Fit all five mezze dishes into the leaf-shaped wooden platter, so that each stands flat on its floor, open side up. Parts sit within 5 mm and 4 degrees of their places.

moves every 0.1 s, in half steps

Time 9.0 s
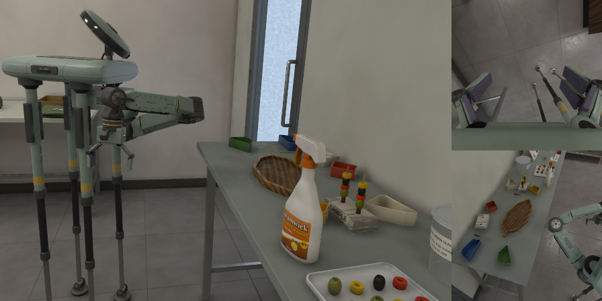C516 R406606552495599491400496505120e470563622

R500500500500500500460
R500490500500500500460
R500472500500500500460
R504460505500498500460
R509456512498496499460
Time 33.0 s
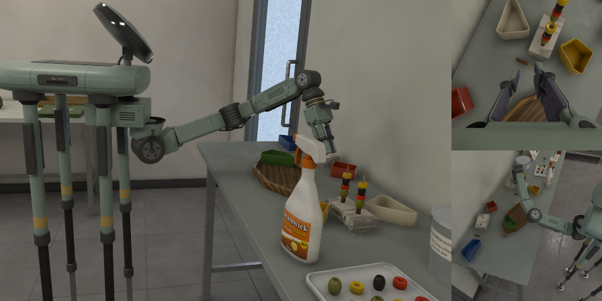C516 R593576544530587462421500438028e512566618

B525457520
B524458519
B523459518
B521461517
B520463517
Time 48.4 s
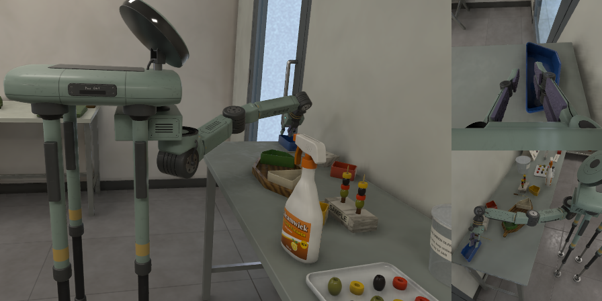C516 R584598705488573567599500517028e513570621

R500510500
R500522500
R499536502
R500542500
R500538500
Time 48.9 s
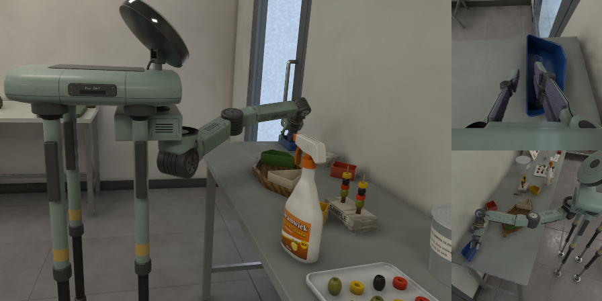C516 R584606705488573567599500517028e511573623

R501530498
R500518500
R500512500
hold
hold
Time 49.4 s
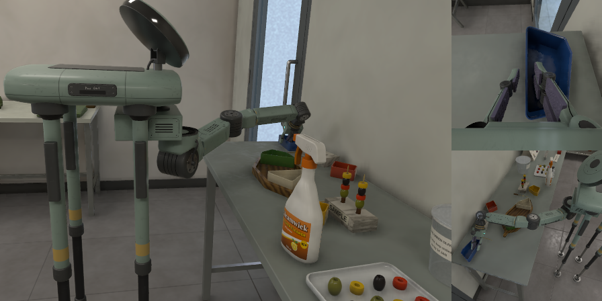C516 R584610705488573567599500517028e511575624

hold
hold
hold
R500500500500500500472
hold
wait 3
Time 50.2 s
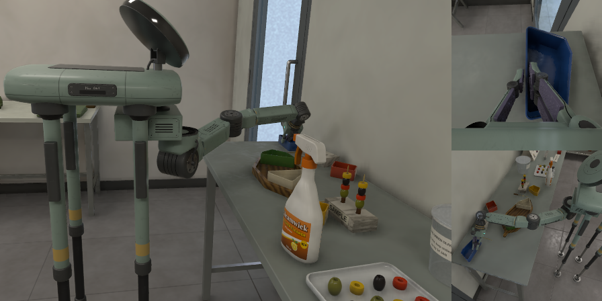C516 R584610705488573567599500517005e510575624

hold
hold
hold
R500492500
R500478500
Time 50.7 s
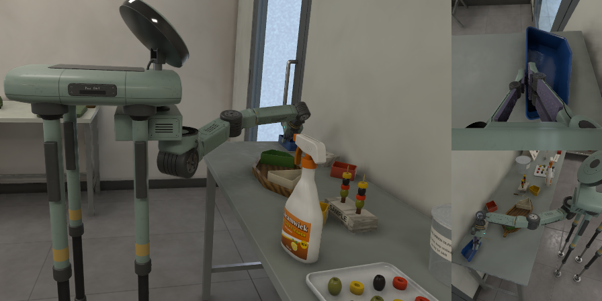C516 R584610705488573567599500517003e511575624

R500458500
R500438500
R494422494501502498500
R486414485501506498500
R470414476500512500500
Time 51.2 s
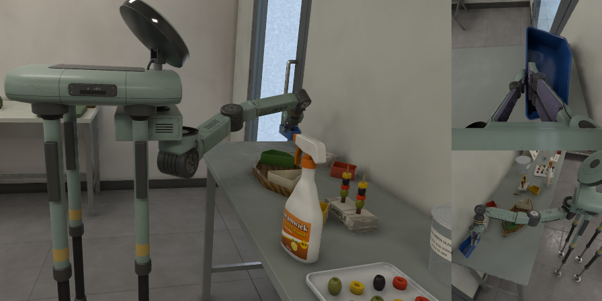C516 R583593704490573568599500515003e510567622

R455418465500520500500
R447430460500522500500
R447444460500522500500e399472523
R453458466498520499500e416496521
R457472471498518499500e426506520
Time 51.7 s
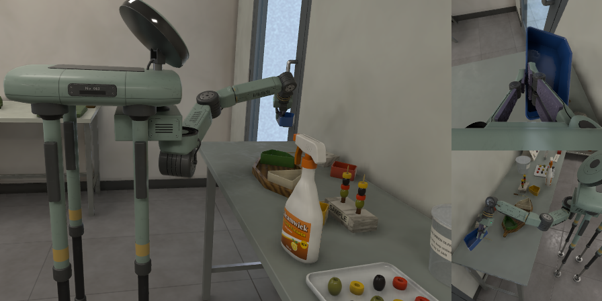C516 R570575694504573569600499496003e485558629

R467486481498514499500e446506513
R478500490500510500500
R489508496
hold
hold
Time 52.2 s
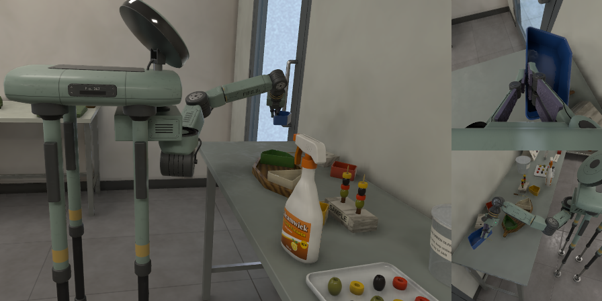C516 R565574691509573568599499488003e476559631

hold
B500498500
B499495499
R501498498 B498490498
B498484497
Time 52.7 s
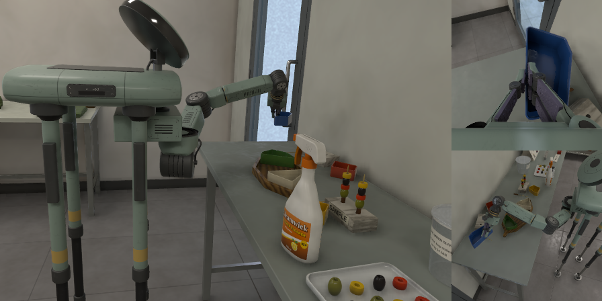C516 R566575688509573568599499488003e476559629

B497479497
B496474496
B495470495
B494466494
B494464494
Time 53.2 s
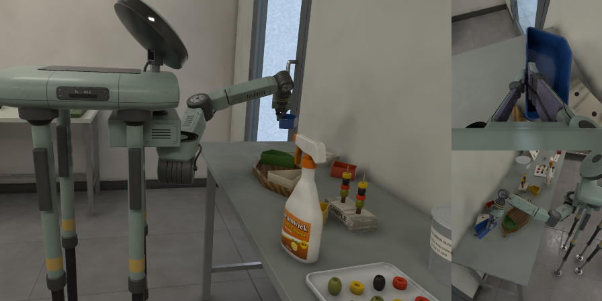C516 R569574669510573568599499486003e479559613

B494461493
B493458493
B493457493
B493457493
B493457492
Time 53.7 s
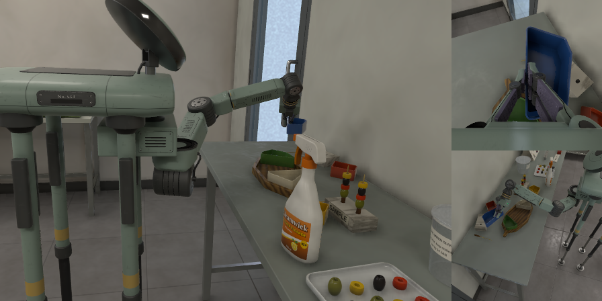C516 R574575642512573567599499483003e482559589

B493458493
B493461493
B494463494
B494465494
B495468495
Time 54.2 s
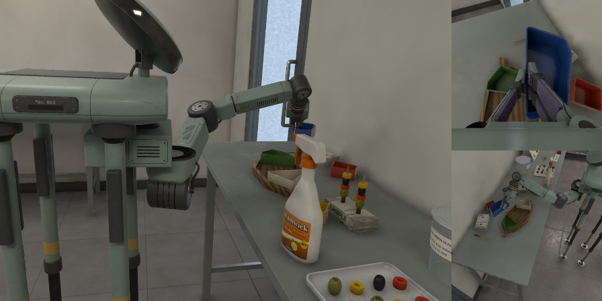C516 R578574617514573567598499481003e484559566

B495472495
B496477496
B497482497
B498487498
B499493499
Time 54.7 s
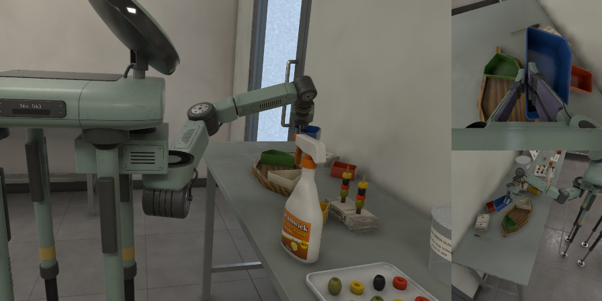C516 R579574605515573567598499480003e485559553

hold
hold
R495512497500496500500
R488524489500490500500
R475538479500484500500
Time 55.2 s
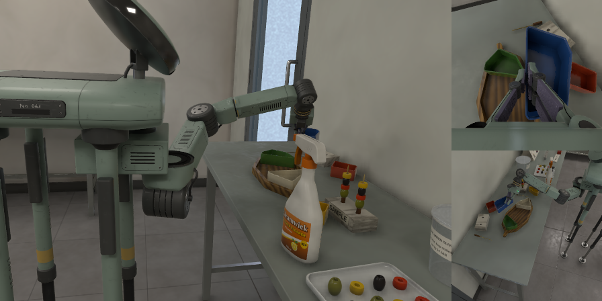C516 R577578603511573568599499484003e485560553

R467546470500480500500
R457548459500478500500
R452544454500476500500
R458534457498478499500
R465526464497482501500
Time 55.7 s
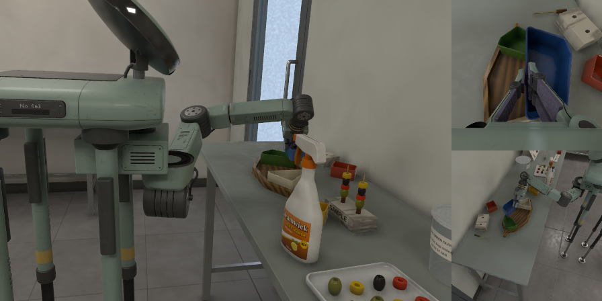C516 R566589593499573569600499504003e479562555

R475516472499486502500
R483510481500490500500
R492506491
hold
hold
R500498500
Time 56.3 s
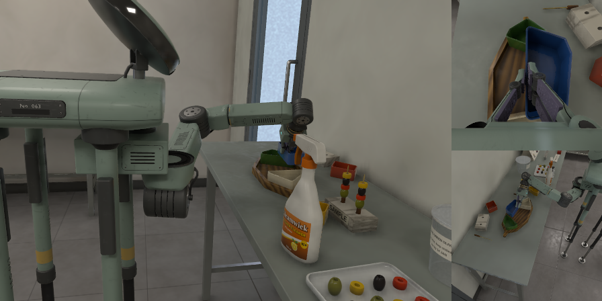C516 R563591589494573568600499509003e478562555

hold
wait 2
R497504498
R494510499
R494512499
R496514500499500502500
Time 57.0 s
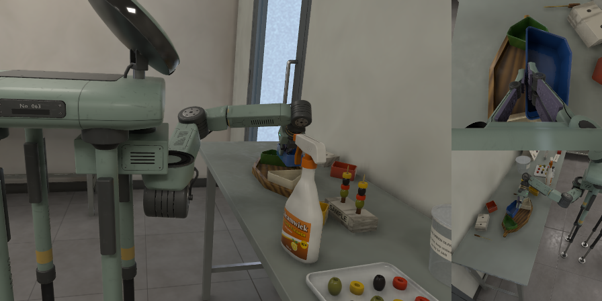C516 R562593589494573568600499509003e477563556

R498520499
R500526500
R503534499
R505538499
R505534499
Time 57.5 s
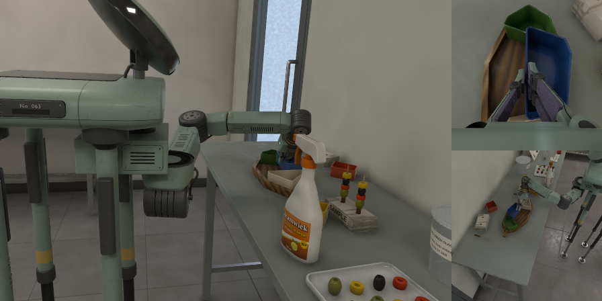C516 R563602589494573568600500509003e477567557

R503526499
R502518501
R502518501
R503514499
R503510499
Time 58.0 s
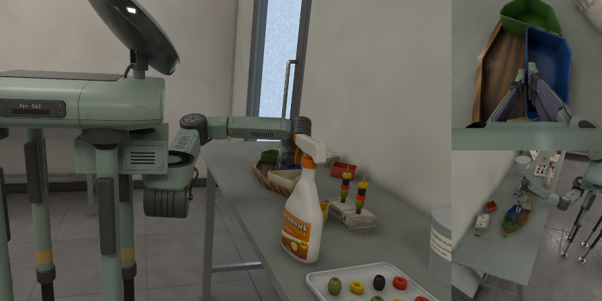C516 R563607589494573568600500509003e477569557

R500504500
hold
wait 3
R500504500500500500522
hold
hold
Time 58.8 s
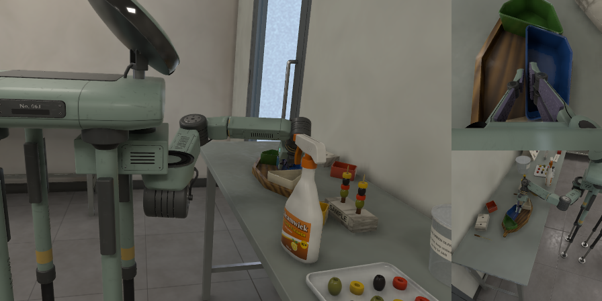C516 R563607589494573568600500509013e477570558

hold
hold
hold
R500492500
R500478500
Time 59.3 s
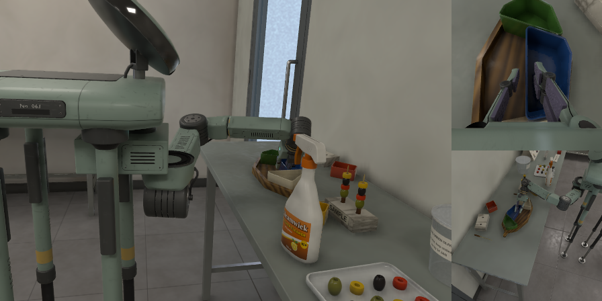C516 R563606589494573568600500509028e477569558

R500460500
R500444500
R505436503502502501500
R514438508500506500500
R535448515500514500500
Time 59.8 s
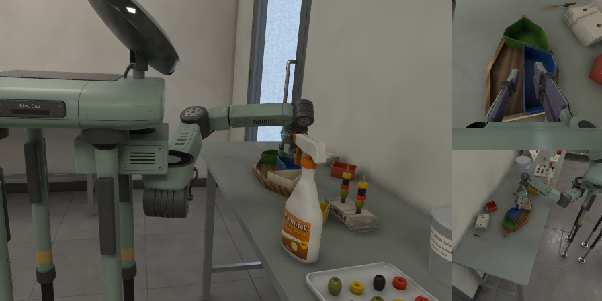C516 R565591590496573568600500506028e479563555

R559458527500522500500
R580470534500530500500
R591482538500532500500
R596492538503532499500
R602500540503532499500
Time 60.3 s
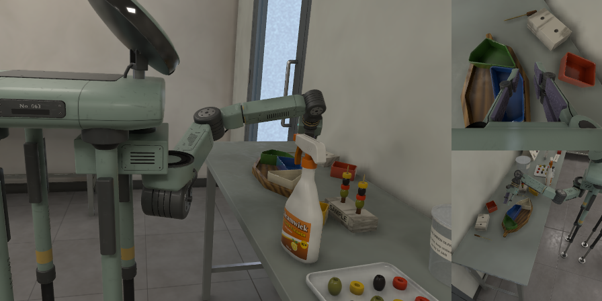C516 R585585599512573567598500483028e490562553

R600510539501530498500
R599518536501526498500
R596524534503522499500
R585530528503516499500
R569536524501512498500
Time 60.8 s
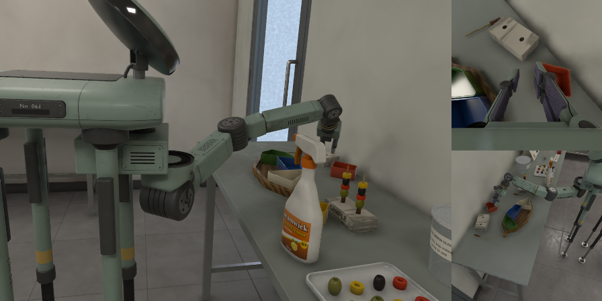C516 R612591608526574563592500461028e511568547

R552538518501508498500
R534536513
R518530505503502499500
R508522502
hold
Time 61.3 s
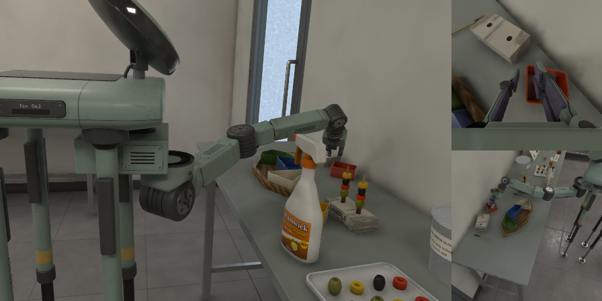C516 R619598611528573562591500459028e518573543

hold
hold
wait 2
R500510500
R500522500498502499500
R500536500
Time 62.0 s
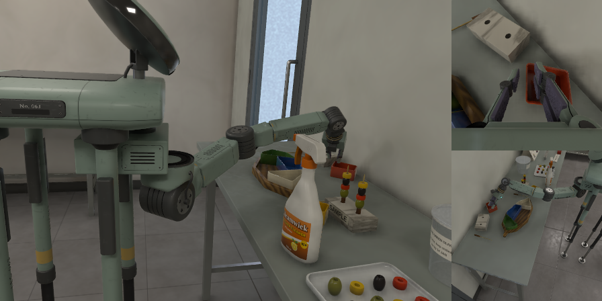C516 R619601610529573562591500458028e517574544

R500544500500500500500
R500540500
R501528498
R500520500
R500512500
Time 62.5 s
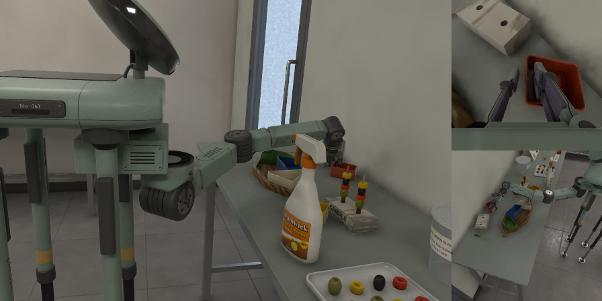C516 R619610610528573562591500458028e516578546

R500506500
hold
hold
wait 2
R500498500500500500472
hold
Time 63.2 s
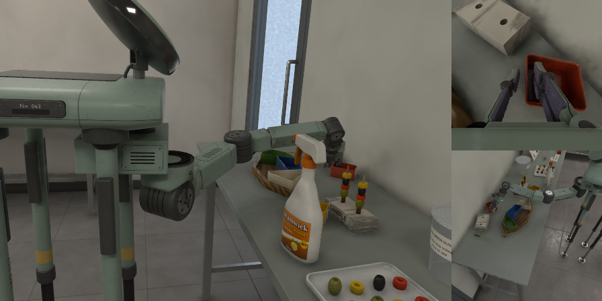C516 R619610610529573562591500458024e516579546

R500500500
hold
hold
hold
hold
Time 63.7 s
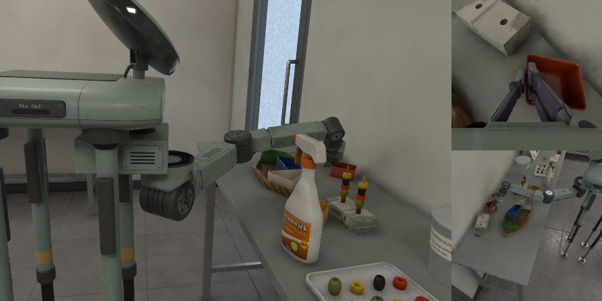C516 R619610610528573562591500458003e516579546

hold
R500492500
R500478500
R500460500
R500444500
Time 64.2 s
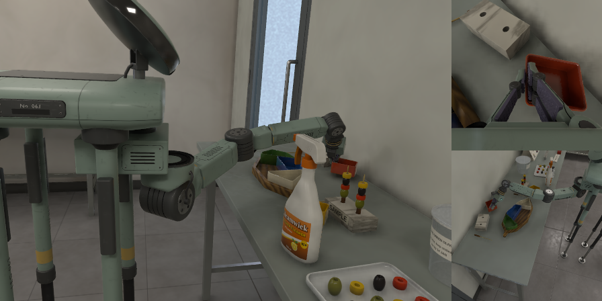C516 R619604611528573562591500458003e516577545

R493440496500502500500
R484444488500506500500
R464454482500514500500
R445462471498522499500
R425468462498528499500
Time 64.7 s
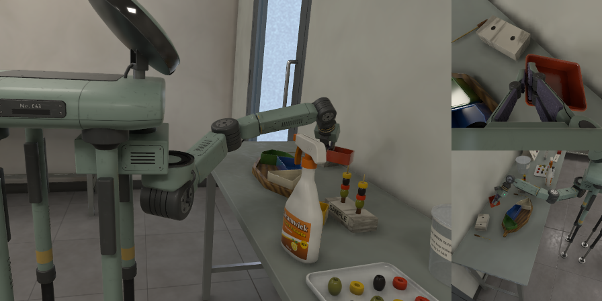C516 R610591605536573558585500447003e505570550

R415476456498532499500e372502547
R408482455497536501500
R405486457497536501500
R402490458497536501500
R403494463497536501500
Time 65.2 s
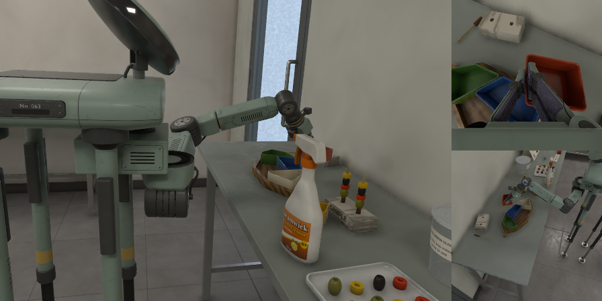C516 R585587594553573544564500423003e471572559

R402496470497538501500
R399498475498538499500
R401504485498534499500
R406508495497530501500
R423512507497524501500
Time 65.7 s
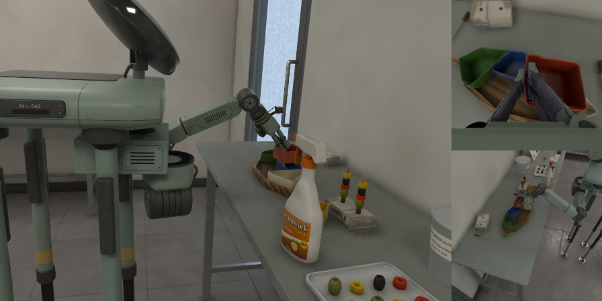C516 R559588589564573526538499408003e443583557

R437516514497518501500
R455518518500512500500
R473516515500508500500
R488514509
R495506504
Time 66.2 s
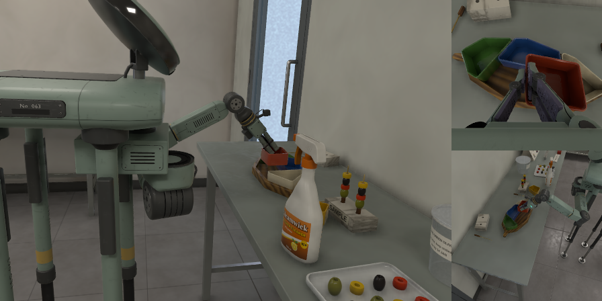C516 R551592593566573520530499405003e435590556

hold
hold
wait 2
R497510501
R497520501
R497528501
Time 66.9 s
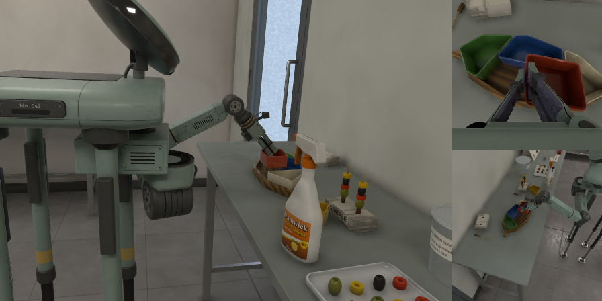C516 R550594593566573520530499405003e435592555

R500530500
R503536499
R505538499
R504534498
R501526498
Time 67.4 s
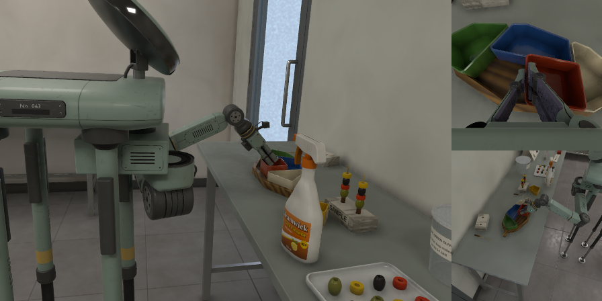C516 R551603593566573520530499405003e433597555

R498520499
R498518499
R500514500
R500510500
hold
hold
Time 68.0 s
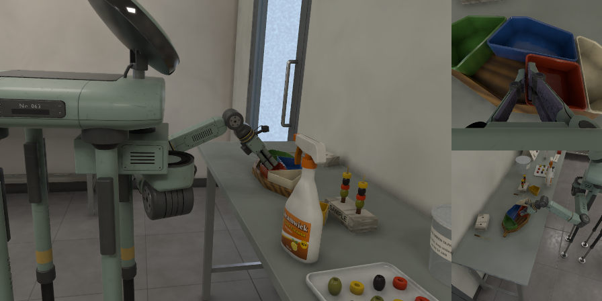C516 R551607593565573520530499405003e433599554

hold
hold
hold
R500504500500500500522
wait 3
R500500500
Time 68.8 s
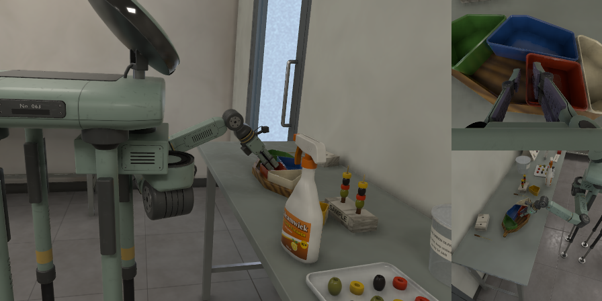C516 R551607593565573520530499405027e432600554

hold
R500492500
R500478500
R500458500
R500444500
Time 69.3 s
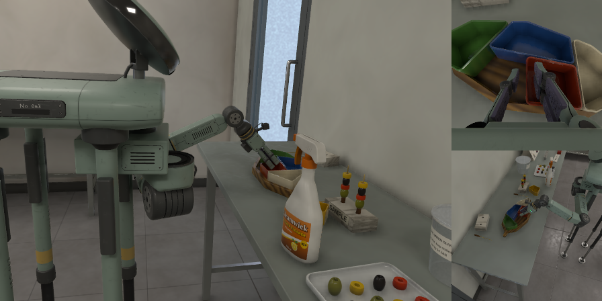C516 R551603593566573520530499405028e433597555

R501438494
R504442484500502500500
R509450464499506502500
R516460440499508502500
R520468417501512503500
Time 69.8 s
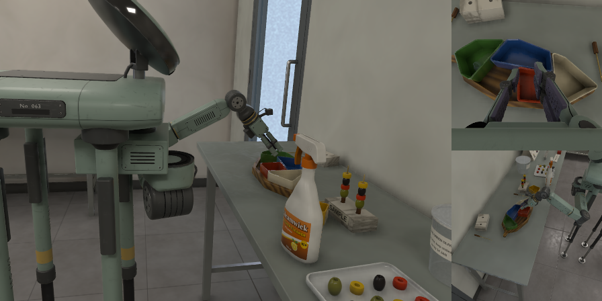C516 R553589585565574517527499404028e436588556

R523480403500516504500
R523488398500518504500
R525494395500520504500
R526500393498524503500
R526504393498526503500
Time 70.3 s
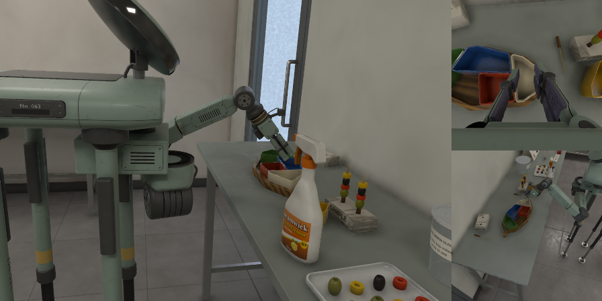C516 R559585558565576507510500401028e441583557

R526508398500526504500
R527510396500528504500
R524514397500530504500
R524518397500532504500
R524524401501532503500
